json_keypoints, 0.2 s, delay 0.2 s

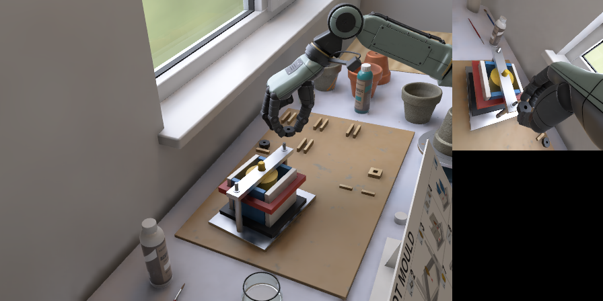R 596 145 937, 1 0 -100, 85 53 1, 22, tips 19 36 148, 31 76 150, 8 76 149, -14 52 67. Camera 320 1020 1478, 38 -75 -55, -91 -41 -7
{"arm": {"points": [594.8, 144.6, 1056.9, 577.9, 134.1, 936.7, 613.2, 155.9, 937.0], "thumb": [19.4, 35.6, 148.4], "index": [30.5, 76.5, 149.7], "middle": [7.7, 76.1, 149.4], "ring": [-14.3, 51.5, 67.2]}}

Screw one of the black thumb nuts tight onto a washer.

{"arm": {"points": [597.4, 163.9, 1052.3, 587.7, 157.8, 932.1, 610.7, 171.2, 932.6], "thumb": [20.8, 54.4, 142.5], "index": [28.9, 66.5, 146.8], "middle": [7.6, 67.3, 146.2], "ring": [-14.3, 51.5, 67.1]}}
